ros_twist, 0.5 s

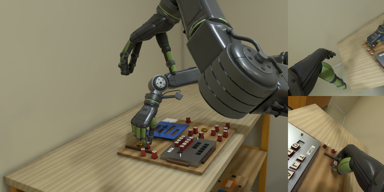R 581 -7 40, 1 -1 -100, 21 98 0, 2, tips 15 34 125, 16 59 126, 6 44 74, -10 40 66, -22 39 59. L 442 254 369, 0 0 -100, -100 0 0, 96, tips 15 12 123, 21 -106 124, 4 -106 125, -13 -107 122, -28 -104 102. Base. Camera 147 936 515, 40 -87 -27, -91 -41 -5

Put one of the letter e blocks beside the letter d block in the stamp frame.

right_twist: {linear: {x: -0.005, y: 0.000, z: 0.058}, angular: {x: 0.01, y: 0.02, z: -0.06}}
right_gripper: {position: 0.000}
right_thumb: {thumb_x: 0.001, thumb_y: 0.014, thumb_z: -0.005}
right_index: {index_x: 0.003, index_y: -0.011, index_z: -0.005}
right_middle: {middle_x: 0.000, middle_y: 0.000, middle_z: -0.008}
right_ring: {ring_x: 0.000, ring_y: 0.000, ring_z: -0.009}
right_little: {little_x: 0.000, little_y: 0.001, little_z: -0.007}
left_twist: {linear: {x: 0.000, y: 0.000, z: 0.000}, angular: {x: 0.00, y: 0.00, z: 0.00}}
left_gripper: {position: 0.096}
left_thumb: {thumb_x: 0.000, thumb_y: 0.000, thumb_z: 0.000}
left_index: {index_x: 0.000, index_y: 0.000, index_z: 0.000}
left_middle: {middle_x: 0.000, middle_y: 0.000, middle_z: 0.000}
left_ring: {ring_x: 0.000, ring_y: 0.000, ring_z: 0.000}
left_little: {little_x: 0.000, little_y: 0.000, little_z: 0.000}
cmd_vel: {linear: {x: 0.000, y: 0.000}, angular: {z: 0.000}}
